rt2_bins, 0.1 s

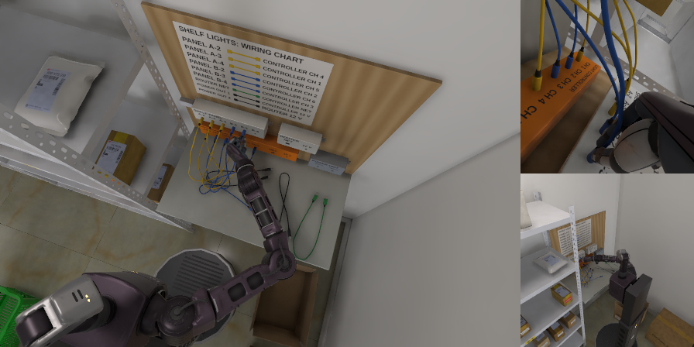R 659 -114 1065, 98 0 -21, 0 100 0, 0, tips 12 31 105, 14 46 106, 5 37 57, -8 35 51, -18 34 46. Base. Camera 250 -314 1977, 31 10 -94, 31 -95 1

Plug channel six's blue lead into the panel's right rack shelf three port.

0 128 128 128 128 128 128 250 127 122 129 127 134 129 128 128 130 128 128 129 129 127 129 128 128 128
